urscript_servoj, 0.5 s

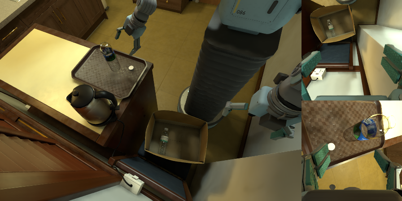R joints 1 91 129 56 -97 45, 333 -494 1186, 27 -51 -81, -21 -86 47, 95. L joints 105 -14 3 4 -108 14, 538 85 1284, 0 0 -100, 0 100 0, 120. Torso joints 501. Camera 755 -72 1720, -34 -27 -90, -45 89 -10
servoj([0.0157, 1.5813, 2.2560, 0.9793, -1.6914, 0.7815]) # right
rq_move(53) # right
servoj([1.8319, -0.2398, 0.0527, 0.0644, -1.8777, 0.2511]) # left
rq_move(0) # left
set_torso([0.501])

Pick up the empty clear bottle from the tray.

servoj([-0.1580, 1.0558, 2.3298, 0.0245, -1.7575, 1.0737]) # right
servoj([1.8392, -0.2388, 0.0325, 0.0659, -1.8652, 0.2493]) # left
set_torso([0.503])
